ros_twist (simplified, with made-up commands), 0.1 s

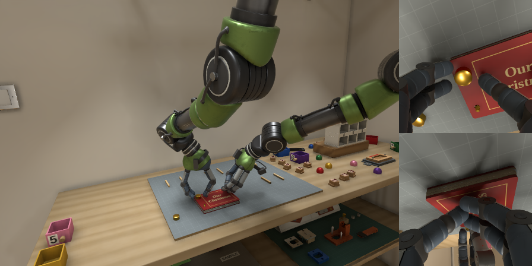R 476 141 42, 8 61 -79, -98 20 5, 0, tips 0 -5 144, 12 3 144, -12 4 146. L 492 240 41, 0 1 -100, -43 -90 -1, 27, tips 0 23 146, 12 -21 147, -12 -22 147. Base. Camera -150 474 415, 90 -35 -24, -38 -92 -7

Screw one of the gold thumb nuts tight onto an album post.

right_twist: {linear: {x: 0.000, y: 0.000, z: 0.000}, angular: {x: 0.00, y: 0.00, z: 0.00}}
right_gripper: {position: 0.000}
right_thumb: {thumb_x: 0.000, thumb_y: 0.000, thumb_z: 0.000}
right_index: {index_x: 0.000, index_y: 0.000, index_z: 0.000}
right_middle: {middle_x: 0.000, middle_y: 0.000, middle_z: 0.000}
left_twist: {linear: {x: 0.008, y: -0.001, z: 0.002}, angular: {x: -0.01, y: -0.03, z: 2.05}}
left_gripper: {position: 0.027}
left_thumb: {thumb_x: 0.000, thumb_y: 0.000, thumb_z: 0.000}
left_index: {index_x: 0.000, index_y: 0.000, index_z: 0.000}
left_middle: {middle_x: 0.000, middle_y: 0.000, middle_z: 0.000}
cmd_vel: {linear: {x: 0.000, y: 0.000}, angular: {z: 0.00}}
